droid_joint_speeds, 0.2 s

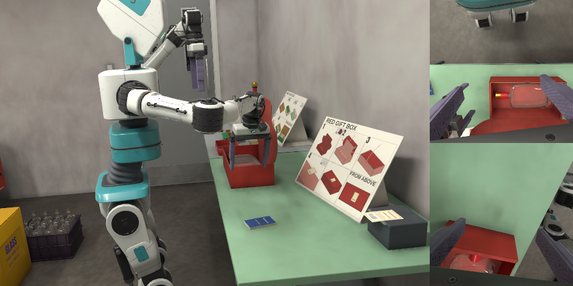R joints 78 52 -81 103 93 -82 -40, 448 -195 126, -4 23 -97, -100 0 4, 118. L joints 133 8 -86 91 -47 97 -92, 303 -33 421, 0 0 -100, 0 100 0, 128. Torso joints 393. Base. Camera 54 -1516 565, 19 95 -24, 97 -21 -6

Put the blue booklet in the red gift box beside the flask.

[-0.31, 0.73, 0.20, -0.06, 0.41, 0.22, -0.94, 0.08, 0.00, 0.00, 0.00, 0.00, 0.00, 0.00, 0.00, 0.00, 0.000, 0.000, 0.000, 0.00]
